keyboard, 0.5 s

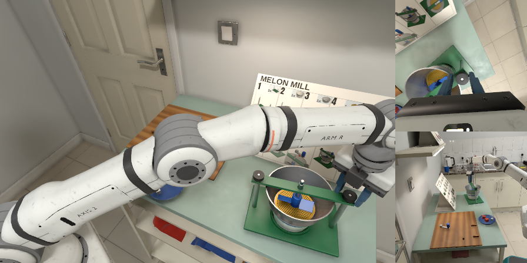R 323 524 326, 1 100 0, 59 0 -81, 38. Base. Camera 693, -6 66 75, 100 8 0

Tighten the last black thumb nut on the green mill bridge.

> s1 e37 x38
